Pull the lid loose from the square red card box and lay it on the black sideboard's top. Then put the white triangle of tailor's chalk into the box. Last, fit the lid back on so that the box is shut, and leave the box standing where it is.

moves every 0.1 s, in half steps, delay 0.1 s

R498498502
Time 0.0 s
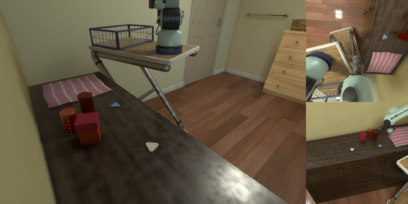C530 R505514436500600500445500417040e523409510

R495500495500502500500
R489506486500504500500
R477512468500508500500
R464518452500512500500
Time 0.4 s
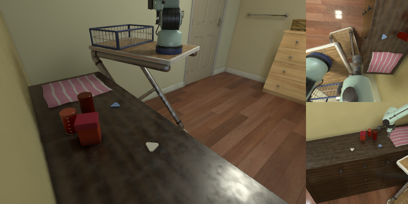C530 R503515434500600500443500418040e523409508

R455524437500516500500
R449528426498522500500
R446530421498524500500
R446530423500526500500
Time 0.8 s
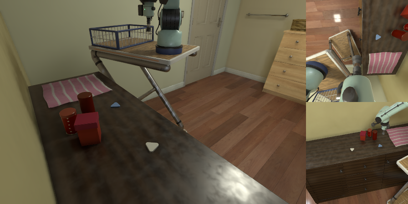C530 R491521416500600500430500429040e520413484

R446530423500528500500
R446530421498530500500
R444528421498532500500
R446528423498532500500
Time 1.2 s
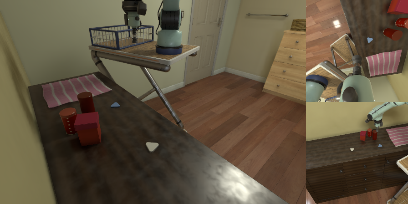C530 R479529398500600500415500447040e516422463

R446530423500532500500
R446532423500532500500
R446534423498530500500
R446534425498530500500
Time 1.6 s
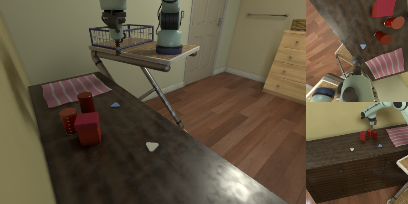C530 R469535383500600501406501466040e512431450

R447536427498530500500
R449540426498530500500
R449546428500528500500
R454552432500524500500
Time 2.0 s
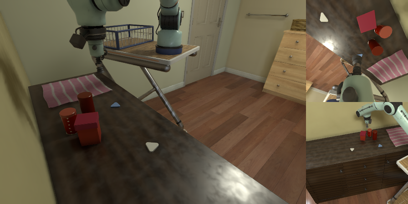C530 R457544366500600501401501488040e505447435

R461554445498520500500
R470552459498518500500
R480544473498512500500
R489536488498508500500
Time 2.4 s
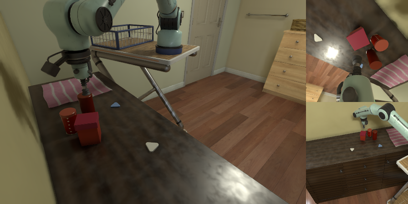C530 R449558353501600500400501504040e497468423

R495524497
R498512500500502502500
R498504502
R500500502
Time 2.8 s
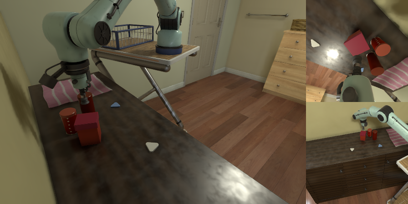C530 R448562353500600501400500506040e497471422

hold
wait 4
R499494504
R499494506
hold
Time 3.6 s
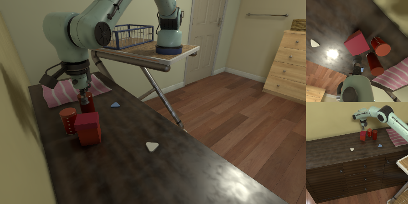C530 R448561353500600501400500506040e497471422

hold
R500498502
R498508500
R497522496
R495536495
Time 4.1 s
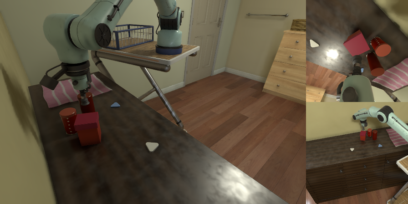C530 R448564352500600501400500506040e497473421

R497544496
R498538498
R500528500
R500516502
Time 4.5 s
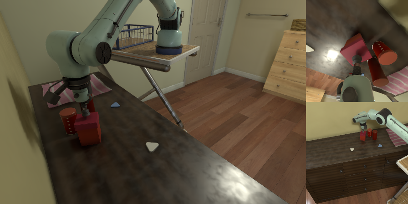C530 R447572351500600501400500506040e496478419

R500510502
hold
hold
R500496502498500498460
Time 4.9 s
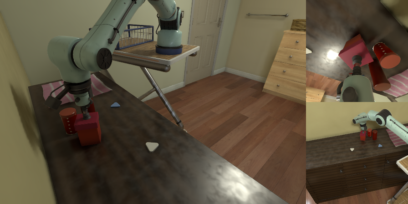C530 R447574351500600501400500506040e495480419

hold
R498496502500500500500
hold
hold
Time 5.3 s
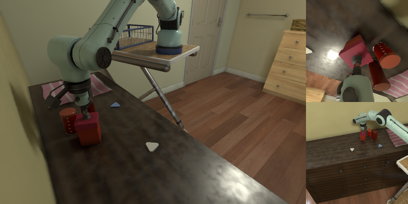C530 R447574351500600500400500506000e495480419

hold
hold
R500498502
hold
hold
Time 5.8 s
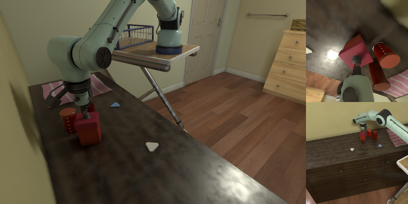C530 R447574351500600500400500506000e495480419

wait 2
R500496502
hold
R498496502
R498496502
R500494502
hold
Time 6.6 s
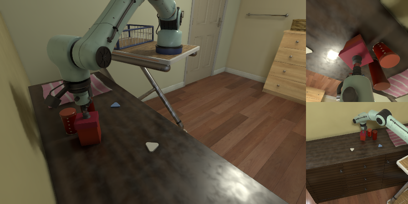C530 R447574351500600500400500506000e495480419

hold
R498496502
hold
hold
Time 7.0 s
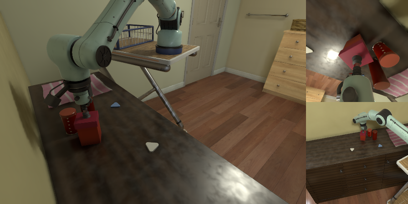C530 R447573351500600500400500506000e495480419

R500496502
hold
R500496502
R500496502
hold
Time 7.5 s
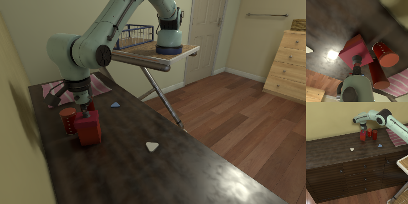C530 R447573351500600500400500506000e495480419

R500496502
R498494502
hold
R500496502
R500496502
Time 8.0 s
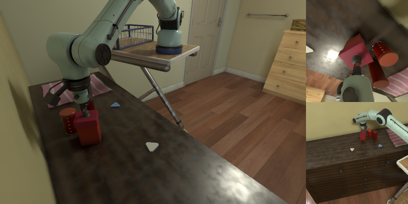C530 R447572351500600500400500506000e495479419

hold
R500496502
R500496502
hold
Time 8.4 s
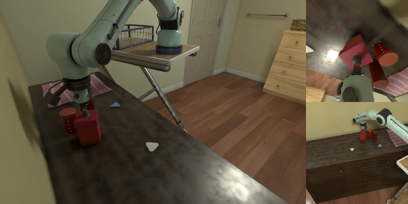C530 R447572351500600500400500506000e495479419

R498496502
hold
R500494502
hold
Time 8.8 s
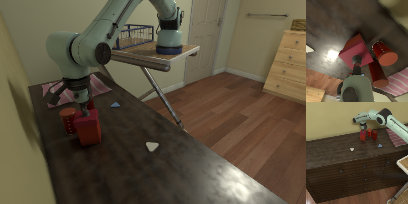C530 R447572351500600500400500506000e495479419

hold
hold
R500496502
hold
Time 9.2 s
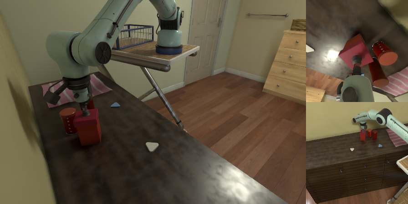C530 R447571351500600500400500506000e495479419

R498494502
hold
hold
R500496500
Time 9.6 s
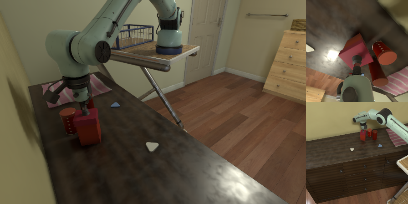C530 R447571352500600500400500506000e495478419

hold
R500496502
hold
R500496502
R500496502
R500494502
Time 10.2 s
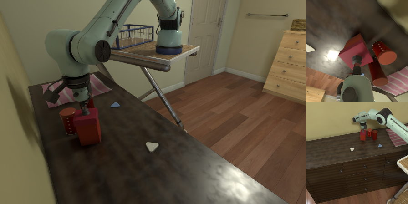C530 R447570351500600500400500506000e495478419

hold
hold
R498496502
hold
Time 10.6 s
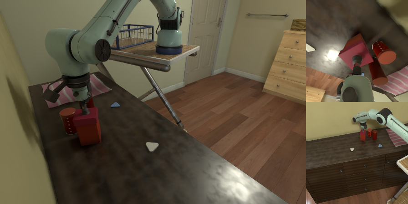C530 R447570351500600500400500506000e495478420

R500496502
R500496502
R500494502
R500494502
R500492502
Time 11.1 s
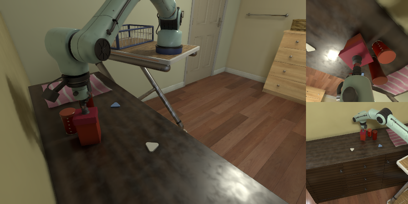C530 R447569351500600500400500506000e495477420

R498488502
R498486502
R500484502
R500486502
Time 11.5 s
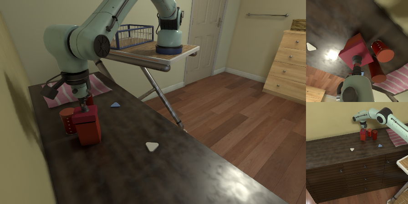C530 R447567351500600500400500506000e495476420

R500488502
R500490502
R500492502
hold
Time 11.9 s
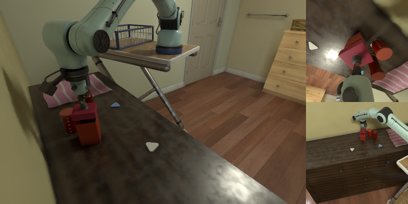C530 R447565351500600500400500506000e496475420

hold
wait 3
R507488503
R517480503
R541480502
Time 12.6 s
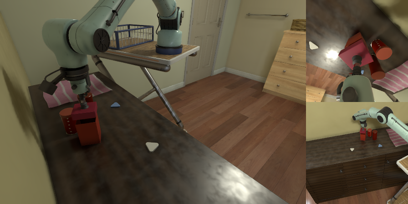C530 R448564351500600500400500506000e496474421

R564486502
R580498501
R586518501
R570548503
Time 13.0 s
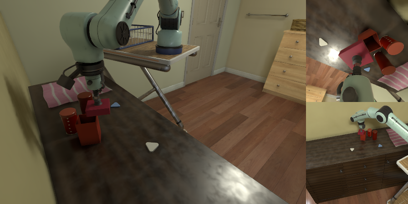C530 R461562351500600500400500506000e504468421

R543574502
R519586502
R506582501
R500566502
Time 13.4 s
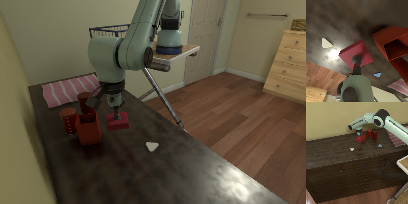C530 R471579351500600500400500506000e510477417

R498548502
R498530502
R500520502
R500512502
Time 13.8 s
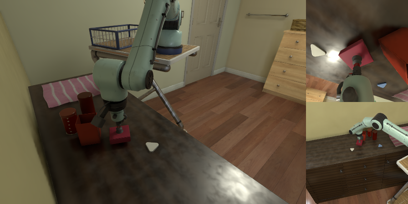C530 R471589351500600500400500506000e509482415

R498508502500500500530
hold
hold
hold
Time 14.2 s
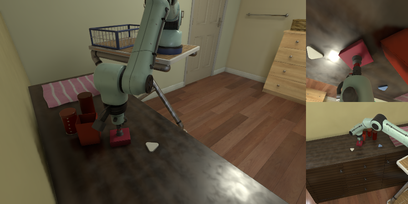C530 R471591351500600500400500506040e509484415

R500496502
hold
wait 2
R500482502
R506468501
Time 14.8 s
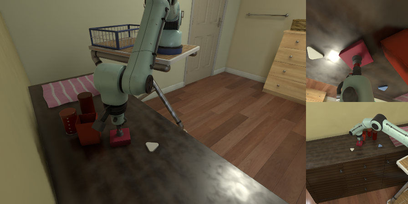C530 R471591351500600500400500506040e509483415

R524452495
R542444488
R567456479
R584476473
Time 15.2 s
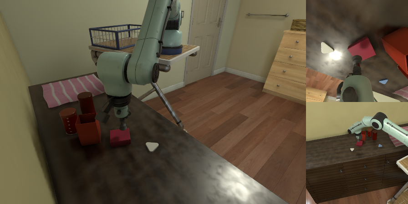C530 R477582349500600500400500506040e513477416

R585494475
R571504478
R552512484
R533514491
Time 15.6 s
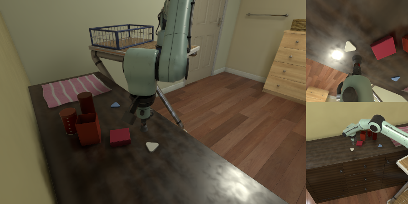C530 R494580343500600500400500506040e523478415

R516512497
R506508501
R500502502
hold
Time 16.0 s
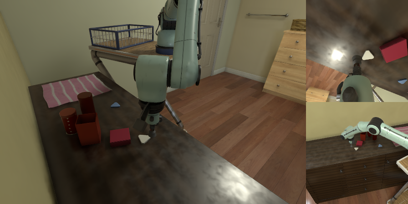C530 R499583342500600500400500506040e525481414

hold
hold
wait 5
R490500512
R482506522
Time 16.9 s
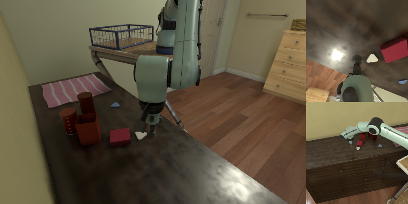C530 R499583342500600500400500506040e525481414

R470512536
R463518550
R461524550
R467528541
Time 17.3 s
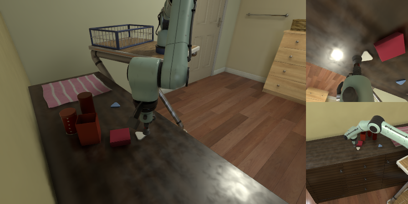C530 R493587349500600500400500506040e523478415

R479528527
R491524514
R497516507
R499510504
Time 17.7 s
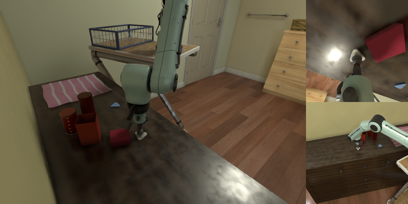C530 R488593355500600500400500506040e520479415

hold
hold
R500496502500500500460
hold
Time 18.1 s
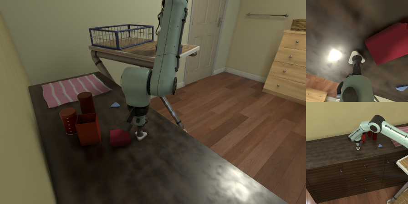C530 R488595355500600500400500506040e519480415

hold
hold
hold
hold
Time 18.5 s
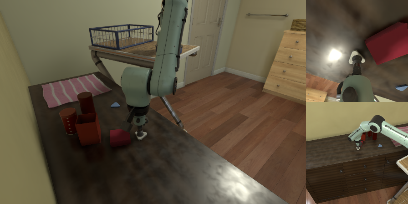C530 R488595355500600500400500506000e519480415

hold
hold
hold
hold
R502498500
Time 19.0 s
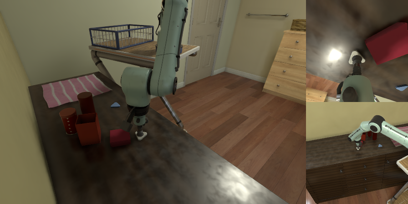C530 R488595355500600500400500506000e519480415

hold
hold
hold
R498486502
R498470502
